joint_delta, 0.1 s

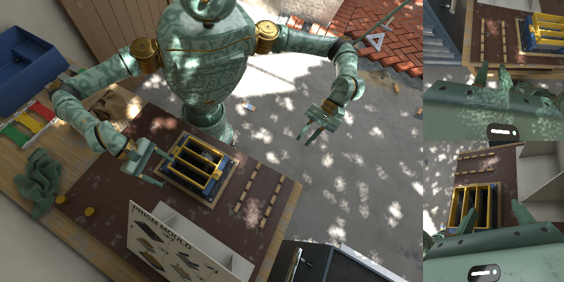R joints 93 73 -67 112 -92 68 -38, 538 -255 197, 42 60 -68, 82 -57 0, 76. L joints 95 72 -70 111 -93 68 -37, 543 250 193, 42 -60 -68, -82 -57 -1, 24. Torso joints 239. Base. Camera 743 -165 815, -40 13 -91, 25 97 3

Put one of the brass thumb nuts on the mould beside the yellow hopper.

R437495593510470533503500 L435496595510469535502500 T483 B500500500
